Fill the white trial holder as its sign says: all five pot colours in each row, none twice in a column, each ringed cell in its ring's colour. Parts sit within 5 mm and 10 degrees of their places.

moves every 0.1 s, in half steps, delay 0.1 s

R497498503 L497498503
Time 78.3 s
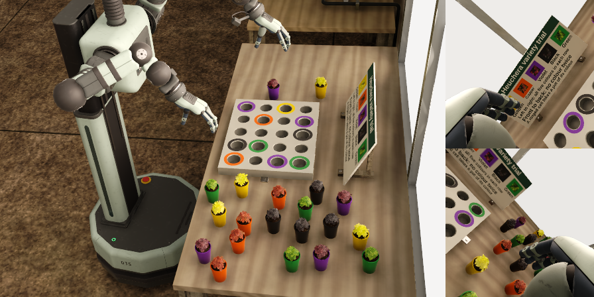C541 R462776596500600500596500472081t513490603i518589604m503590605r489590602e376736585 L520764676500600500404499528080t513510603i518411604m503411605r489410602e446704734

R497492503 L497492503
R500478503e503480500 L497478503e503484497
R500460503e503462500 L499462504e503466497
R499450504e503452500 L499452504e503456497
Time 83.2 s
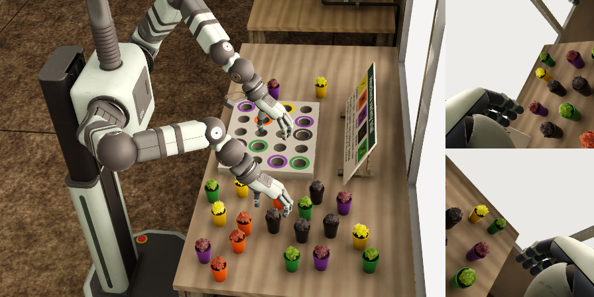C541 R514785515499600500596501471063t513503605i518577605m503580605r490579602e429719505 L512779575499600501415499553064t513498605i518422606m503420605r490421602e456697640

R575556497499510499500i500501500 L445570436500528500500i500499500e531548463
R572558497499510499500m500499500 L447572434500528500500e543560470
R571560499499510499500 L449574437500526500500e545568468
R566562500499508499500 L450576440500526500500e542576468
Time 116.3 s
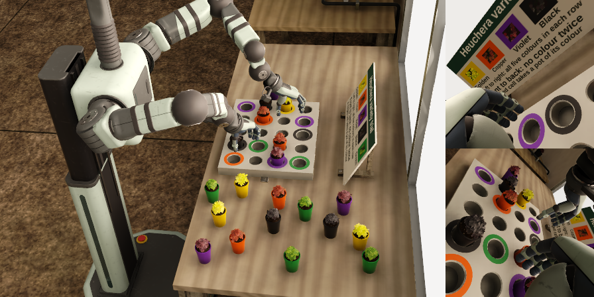C541 R493813612500600501568499573066t512500605i518578605m503578605r490579603e459722537 L534816649500600500400500490065t512500604i518422605m503422605r489422603e481734696

R494496394499516501500 L501498384500534500500e523504433
R491498394499518501500 L500498383500534500500
R490498395499518499500 L498498384500534500500
R488498397499518499500 L500498385499534499500
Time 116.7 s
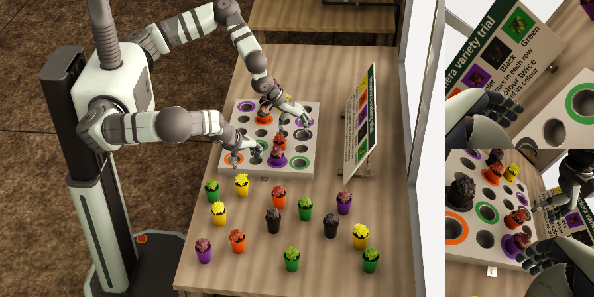C541 R492813590500600500577500564066t512500605i518578605m503578605r490579603e449722520 L534816625499600500401499515065t512500604i518422605m503422605r489422603e485734681

R487498396500518500500 L500498385499534499500
R486500397500518500500 L500498385500534500500e507518424
R486500397499518501500 L500498385500534500500
R484500398499516501500e423524442 L501498387499534499500
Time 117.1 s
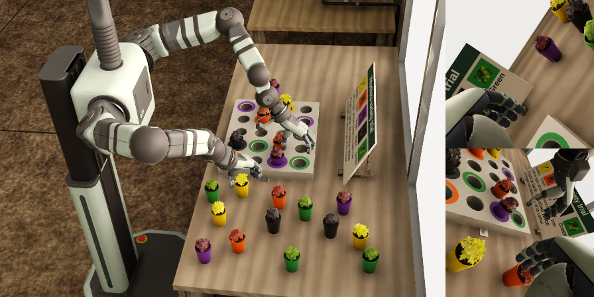C541 R490813568500600501585499553066t512500605i518578605m503578605r490579603e434724506 L535816601500600501408499539065t512500604i518422605m503422605r489422603e487737665

R484500398500518500500 L501498387499534499500
R481504398500518500500 L501500387500534500500
R481504404497516500500 L500502388500532500500
R483508417497514500500 L501502401499528499500
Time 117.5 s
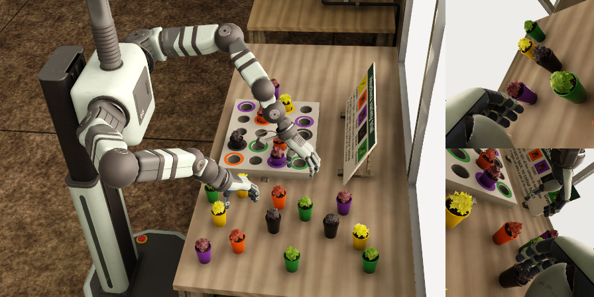C541 R487814546500600501591500542066t512500605i518578605m503578605r490579603e417730495 L535816576500600501420499560065t512500604i518422605m503422605r489422603e484741645

R488510432500512500500 L502502418499524499500
R491514455500508500500 L502504443499518499500
R495516473499506501500 L499506463497512500500
L498504484497506500500
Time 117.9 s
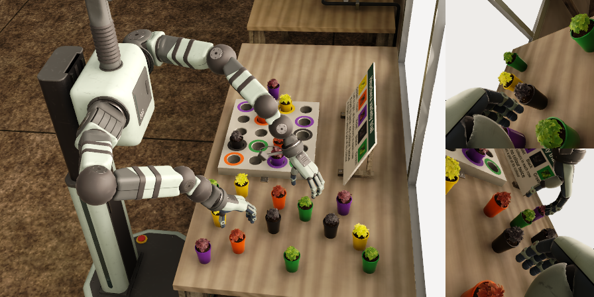C541 R485816533500600501593499536066t512500605i518578605m503578605r490579603e409735492 L536817560500600501431500572065t512500604i518422605m503422605r489422603e478748631

R499502499 L499500499500502500500
hold
hold
hold
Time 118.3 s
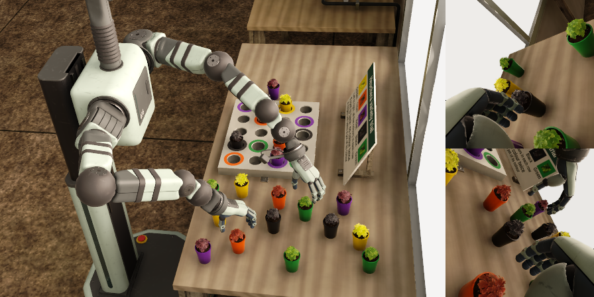C541 R485817532500600500594500535066t512500605i518578605m503578605r490579603e409736492 L536818559500600500432499574065t512500604i518422605m503422605r489422603e477749629

hold
R500498506 L497500506
R502496507 L497500509
hold
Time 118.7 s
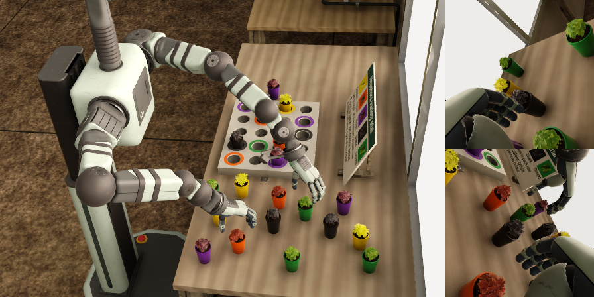C541 R486817532500600500594500535066t512500605i518578605m503578605r490579603e410735492 L536818559500600501432499574065t512500604i518422605m503422605r489422603e478749630

hold
hold
R496522501 L497522503
R497546503 L499546504
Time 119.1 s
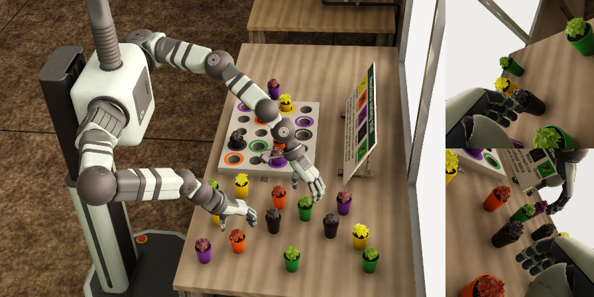C541 R486818533500600500594500535066t512500605i518578605m503578605r490579603e410735492 L536820559500600500432500573065t512500604i518422605m503422605r489422603e478750630

R497560503 L497560503
R499556501 L499554504
R497544500 L496542504
R497528503 L496526504499500499500
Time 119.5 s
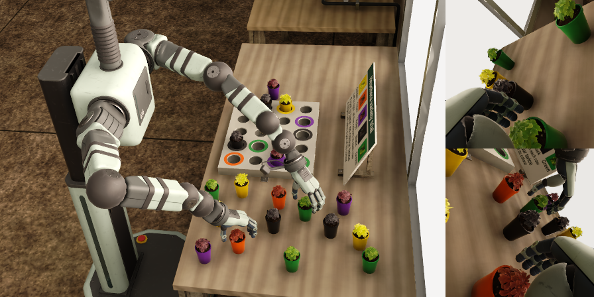C541 R486830532499600500594501535066t512500605i518578605m503578605r490579603e415739493 L537831559499600501432499573065t512500604i518422605m503422605r489422603e476758627

R497512503 L494512503
L496502504
hold
hold
R499500501t500502500i500498500m500498500 L496500504t500498500i500503500m500502500r500501500
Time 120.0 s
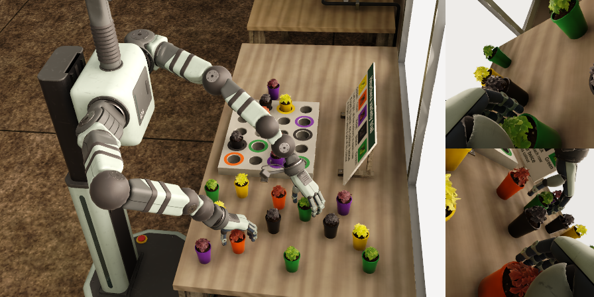C541 R486832533500600500594500535066t512500605i518578605m503578605r490579603e416739493 L536833559500600500432500574065t512500604i518422605m503422605r489422603e475760627

R499502501t500505500i500494500m500495500r500496500 L496502504t500494500i500507500m500505500r500504500
Rt500508500i500491500m500492500r500493500 Lt500491500i500510500m500508500r500507500
Rt500510500i500490500m500490500r500490500 Lt500489500i500511500m500510500r500510500
Rt500511500i500490500m500489500r500489500 Lt500489500i500506500m500511500r500511500
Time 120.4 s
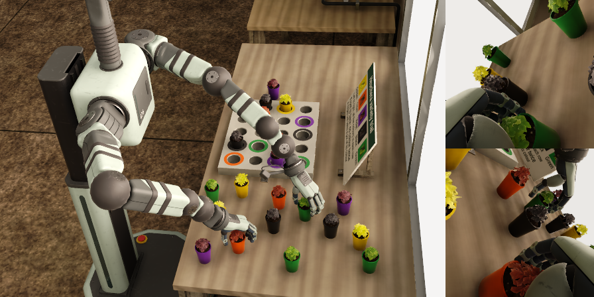C541 R486833532500600500594500535050t512507605i518569605m504570605r490572603e417740493 L536833559500600500432500574048t513491604i518432605m503430605r489429603e475760627

Rt500510500i500495500m500495500r500490500 Lt500496500i500505500m500505500r500505500
Rt500503500i500496500m500495500r500495500 Lt500502500i499500500m500505500r500505499
R497496503i500498500m500499500r500495500 L497496506t500498500i499502500m500500499r500505499
R497482503t501505499i499495499m500498499 L496480504t501492499i500504500m500501499
